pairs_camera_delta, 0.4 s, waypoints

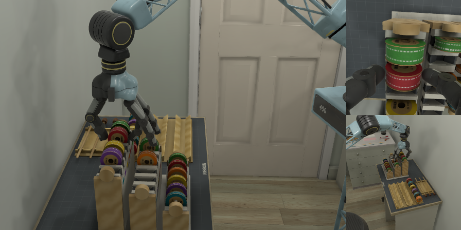R -145 48 1115, -1 89 45, 100 2 -2, 53, tips 0 -39 176, 30 99 175, 0 37 178, -30 95 177. Base. Camera 727, 0 -90 -44

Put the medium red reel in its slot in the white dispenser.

position x=+2 y=-50 z=+4 rotation rx=+0.0 ry=+0.2 rz=-0.1 grip=+4 thumb thumb_x=+0 thumb_y=-2 thumb_z=+0 index index_x=+0 index_y=+17 index_z=-11 middle middle_x=+0 middle_y=+0 middle_z=+0 ring ring_x=+0 ring_y=+26 ring_z=-16 | base forward=+0 left=+0 turn_left=+0.0
